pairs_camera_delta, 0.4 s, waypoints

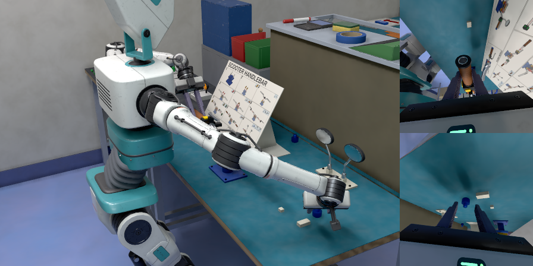R 382 245 1531, 9 34 94, -100 1 9, 52. L -6 -76 2045, 30 93 -22, 91 -21 37, 32. Base. Camera 930, -5 -91 -41

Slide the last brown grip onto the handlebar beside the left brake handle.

R: position x=+0 y=+0 z=+0 | L: position x=+0 y=+0 z=+0 rotation rx=-0.1 ry=+0.1 rz=+0.0 grip=+17 | base forward=+0 left=+0 turn_left=+0.0
